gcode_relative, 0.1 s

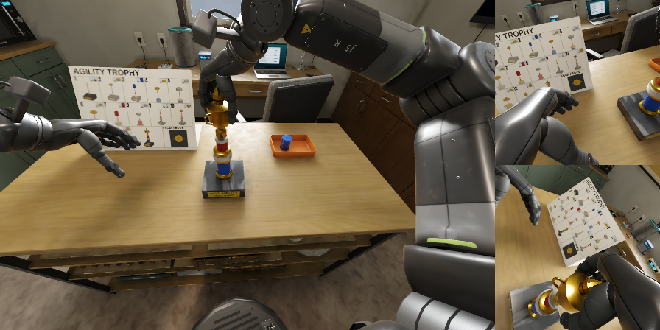R 522 -90 270, 0 -1 -100, 86 51 -1, 63, tips 16 8 124, 22 86 126, 4 86 126, -13 83 122, -28 86 110. L 524 142 183, -8 -46 -88, -98 17 0, 90, tips 15 6 125, 21 -99 126, 4 -99 125, -13 -99 122, -27 -99 105. Base. Camera 156 -27 469, 65 -26 -71, -32 -95 5

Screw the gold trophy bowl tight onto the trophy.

T1 G91 G1 X2.6 Y1.5 Z6.8 A1.2 B-1.8 C0.0 S91.5
T1 M100 (thumb) 0.0 -5.5 -0.4
T1 M100 (index) -0.5 5.0 -0.4
T1 M100 (middle) 0.0 5.7 0.1
T1 M100 (ring) 0.0 5.7 0.2
T1 M100 (little) -0.2 4.5 -2.1
T2 G91 G1 X0.0 Y0.0 Z0.0 A0.0 B0.0 C0.0 S90.9
